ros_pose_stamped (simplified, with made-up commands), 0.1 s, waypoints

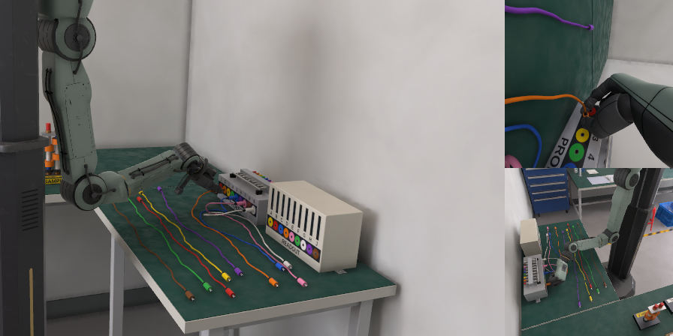R 672 -48 50, 72 -37 -59, 46 89 -1, 0, tips 20 45 147, 31 68 150, 8 54 75, -14 52 67. Base. Camera -917 -1265 663, 80 54 -26, 58 -81 8
pose: {position: {x: 0.6716, y: -0.0479, z: 0.0503}, orientation: {x: 0.208, y: 0.866, z: -0.110, w: 0.441}}
gripper: {position: 0.0000}
thumb: {thumb_x: 0.0200, thumb_y: 0.0455, thumb_z: 0.1473}
index: {index_x: 0.0307, index_y: 0.0679, index_z: 0.1504}
middle: {middle_x: 0.0081, middle_y: 0.0540, middle_z: 0.0751}
ring: {ring_x: -0.0143, ring_y: 0.0517, ring_z: 0.0667}
base: {forward: 0.0000, left: 0.0000, turn_left: 0.000}

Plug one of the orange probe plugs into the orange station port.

pose: {position: {x: 0.6781, y: -0.0521, z: 0.0496}, orientation: {x: 0.204, y: 0.867, z: -0.108, w: 0.441}}
thumb: {thumb_x: 0.0235, thumb_y: 0.0648, thumb_z: 0.1397}
index: {index_x: 0.0256, index_y: 0.0476, index_z: 0.1410}
middle: {middle_x: 0.0081, middle_y: 0.0536, middle_z: 0.0760}
ring: {ring_x: -0.0143, ring_y: 0.0527, ring_z: 0.0662}
base: {forward: 0.0001, left: 0.0000, turn_left: -0.001}
